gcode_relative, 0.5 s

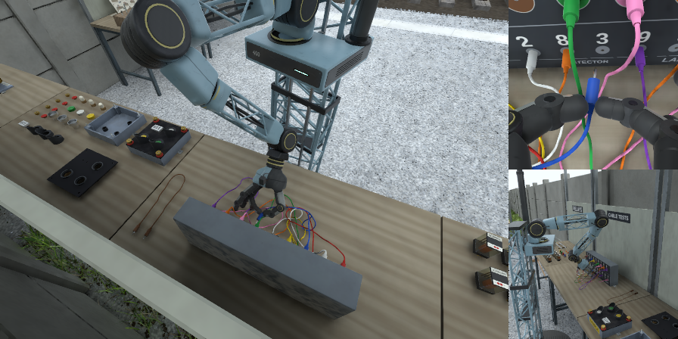R 499 273 105, 65 26 -71, 28 -96 -10, 6, tips 0 -17 158, 30 93 177, 0 12 161, -30 94 177. Camera 781 546 855, -43 -46 -78, -70 71 -3

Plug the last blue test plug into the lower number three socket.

G91 G1 X36.1 Y2.4 Z-39.5 A0.1 B-0.2 C0.0 S0.0
M100 (thumb) 0.0 1.0 0.0
M100 (middle) 0.0 -0.9 -0.9
